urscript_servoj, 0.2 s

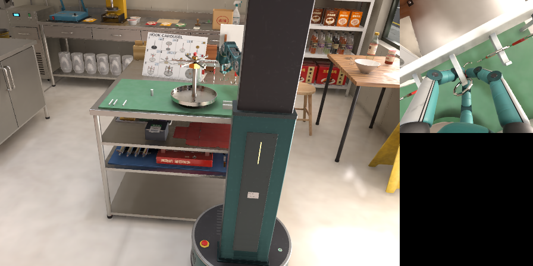R joints -16 27 75 1 -41 155, 671 135 930, 45 -14 -88, -77 -56 -30, 3, tips 0 -12 151, 7 4 149, -8 5 150. Torso joints 745. Base. Camera -1245 185 1558, 87 4 -49, 7 -100 4
servoj([-0.2864, 0.4764, 1.3048, 0.0104, -0.7144, 2.7058])
rq_move(249)
set_thumb([0.000, -0.012, 0.151])
set_index([0.007, 0.004, 0.149])
set_middle([-0.008, 0.005, 0.150])
set_torso([0.745])
set_base([0.000, 0.000, 0.0000])

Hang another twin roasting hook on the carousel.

servoj([-0.2852, 0.4803, 1.3812, 0.0331, -0.8935, 2.7213])
rq_move(254)
set_thumb([0.000, -0.007, 0.149])
set_index([0.003, 0.001, 0.147])
set_middle([-0.002, 0.001, 0.147])
set_base([0.000, 0.000, -0.0002])
